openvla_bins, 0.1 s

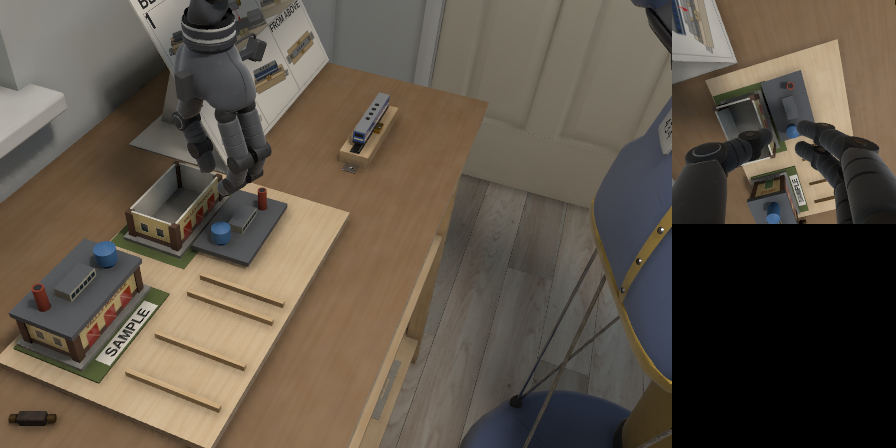R -151 -73 869, -5 75 66, 75 47 -47, 30, tips 0 -26 176, 15 26 178, -15 26 178. Camera 667, 6 -74 -67

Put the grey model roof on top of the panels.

133 130 133 130 114 117 50 128 128 128 128 128 128 128 128 128
